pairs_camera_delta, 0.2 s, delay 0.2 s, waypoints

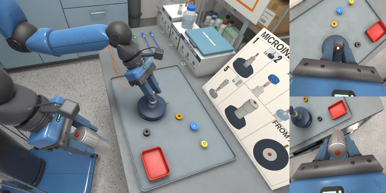R -135 105 415, 48 53 70, 3 79 -62, 46. L 33 -9 597, 48 74 47, -50 67 -55, 27. Camera 564, 4 -62 -79

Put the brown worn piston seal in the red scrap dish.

R: position x=-1 y=+0 z=+0 grip=-10 | L: position x=+1 y=-18 z=-23 rotation rx=+0.0 ry=+0.3 rz=+0.3 grip=-27
